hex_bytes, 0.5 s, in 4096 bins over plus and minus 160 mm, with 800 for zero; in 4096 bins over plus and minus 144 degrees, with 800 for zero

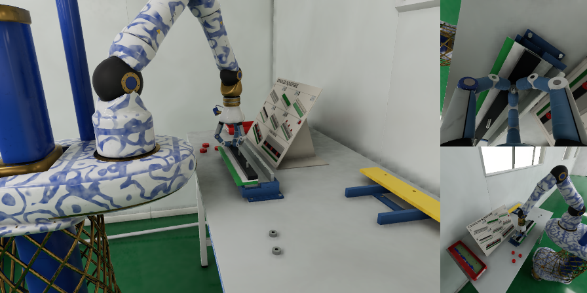R 32 344 1072, 0 100 0, 99 0 15, 13, tips 0 -15 132, 13 6 132, -13 7 132. Base. Camera 406, -1 30 95, 100 4 0

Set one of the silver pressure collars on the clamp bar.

8017FA7E77FE800825D4580079A80986F83C80679283D80E800800800
